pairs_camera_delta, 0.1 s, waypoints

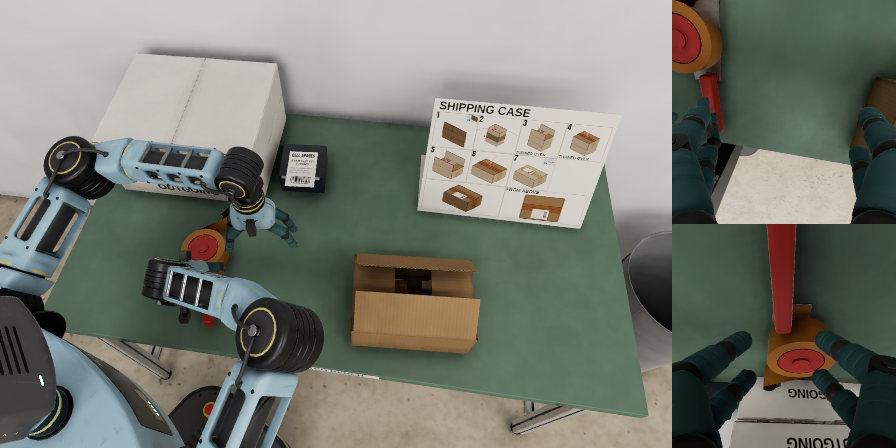R -301 116 1039, 1 8 100, -100 3 1, 49, tips 18 -33 131, 19 32 131, -19 32 131, -19 -32 131. L -155 28 959, 3 51 86, 100 -6 1, 112, tips 19 66 131, 19 -66 131, -19 -66 131, -19 66 131. Base. Camera 1062, -2 -51 -86

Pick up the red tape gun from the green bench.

R: position x=+1 y=+6 z=+20 rotation rx=-0.1 ry=+0.0 rz=-0.1 grip=-1 thumb thumb_x=+0 thumb_y=+0 thumb_z=+0 index index_x=+0 index_y=+0 index_z=+0 middle middle_x=+0 middle_y=+0 middle_z=+0 ring ring_x=+0 ring_y=+0 ring_z=+0 | L: position x=+0 y=+0 z=+0 rotation rx=-0.1 ry=+0.3 rz=-0.1 thumb thumb_x=+0 thumb_y=+0 thumb_z=+0 middle middle_x=+0 middle_y=+1 middle_z=+0 ring ring_x=+0 ring_y=-1 ring_z=+1 | base forward=+0 left=+0 turn_left=+0.0
